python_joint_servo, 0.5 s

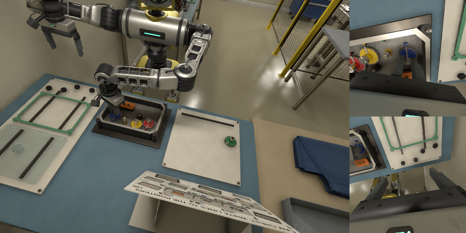R joints 126 79 -91 127 -64 115 -124, 282 -319 258, 0 -5 -100, -5 -100 5, 110. L joints 86 -4 -91 79 86 -88 -123, 401 -100 62, 0 0 -100, -43 -90 0, 20. Torso joints 407. Base. Camera 873 196 692, -63 -3 -77, -17 98 11
right.servo_j([2.198, 1.377, -1.585, 2.217, -1.115, 2.003, -2.167])
right.gripper.move(0.110)
left.servo_j([1.496, -0.065, -1.589, 1.379, 1.500, -1.543, -2.142])
left.gripper.move(0.020)
torso.move(0.407)
base.move(0.000, 0.000, 0.000)

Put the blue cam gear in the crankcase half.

left.servo_j([1.495, -0.065, -1.590, 1.379, 1.498, -1.542, -2.141])
left.gripper.move(0.035)
